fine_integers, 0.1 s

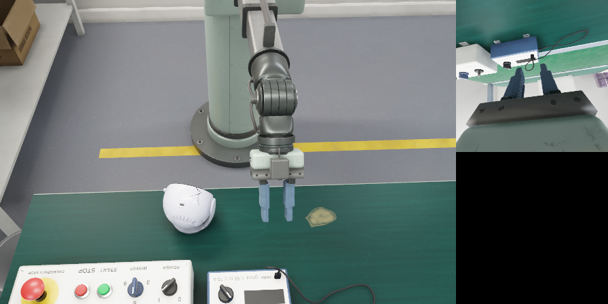R 997 13 151, 67 0 -74, 0 100 0, 34. Camera 1361 -94 809, -62 2 -79, 4 100 0
99730,1300,15067,-21,24082,24,3426

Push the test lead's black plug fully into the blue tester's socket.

done
